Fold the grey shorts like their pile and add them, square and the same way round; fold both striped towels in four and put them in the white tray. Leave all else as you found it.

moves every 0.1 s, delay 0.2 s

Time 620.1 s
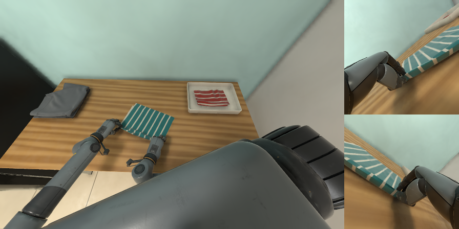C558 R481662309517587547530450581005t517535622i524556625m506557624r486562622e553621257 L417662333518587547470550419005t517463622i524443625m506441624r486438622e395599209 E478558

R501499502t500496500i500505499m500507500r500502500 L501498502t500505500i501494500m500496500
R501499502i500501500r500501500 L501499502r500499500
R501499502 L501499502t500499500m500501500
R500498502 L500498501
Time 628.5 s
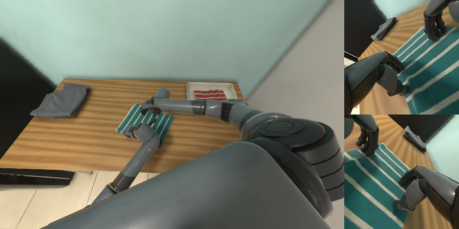C558 R460665361498600501403498526048t516511624i526576625m506576624r485576621e561595316 L445665321498600501589502454046t516487624i526424625m506424625r485424621e433620225 E478558

Rt500505500i499494500m500495500r500495500 Lt501495500i499506500m500505500r500505500
Rt500506500i499494500m500495500r500495500 Lt501494500i499506500m500505500r500505500
Ri499494500m500495500r500495500 Li499507500m500505500r500505500
Rt501507500i499494500m500495500r500495500 Lt500494500i499507500m500505500r500505500
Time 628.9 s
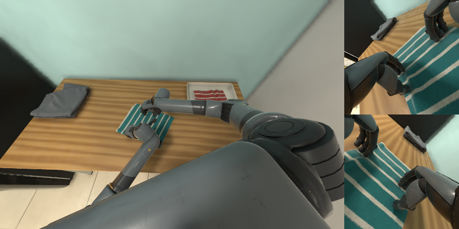C558 R460665361498600501403498526042t516512624i526570625m506570624r485570621e561595316 L445665321498600501589502454039t516485624i526430625m506430625r485430621e433620226 E478558

Rt501507500i499494500m500495500r500495500 Lt500493500i499507500m500505500r500505500
Rt501508500i499494500m500495500r500495500 Lt500493500i499507499m500505500r500505500
Rt501508500i499494500m500495500r500495500 Lt501493500i499508499m500505500r500505500
Rt500509499i499494499m500495500r500495500 Lt501492500i499507500m500505500r500505500
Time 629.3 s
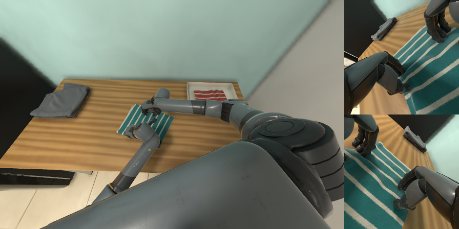C558 R460665361498600501403498526031t516515624i525562625m506564624r486564621e561595316 L445665321498600501589502454027t516481624i525438625m506436625r486436621e433620225 E478558

Rt500509499i499493499m500495500r500495500 Lt501492500i499505500m500505500r500505500
Rt500509500i499494500m500495500r500495500 Lt501492500i499506500m500505500r500505500
Rm500495500r500495500 Lt500492500i499507499m500505500r500505500
Rt501507500i500495500m500495500r500495500 Lt500491500i499507499m500505500r500505500
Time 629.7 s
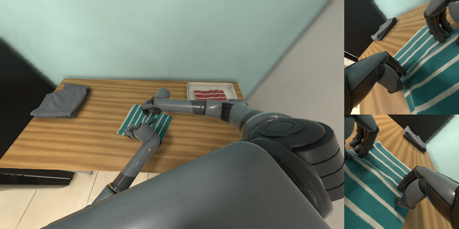C558 R460665361498600501403498526018t516522624i524554624m506558625r486558621e561595316 L445665321498600501589502454015t516475624i524445625m506442625r486442621e433620225 E478558

Rt501509500i500495499m500495500r500495500 Lt500493499m500506499r500505500
Rt501509499m500495500r500495500 Lt501497499m500506500r500505500
Rt501507499i500497499m500495500r500495500 Lm500507499r500505500
Rt501513497i500495498m500497499 Lt502480494i499507497m500505497
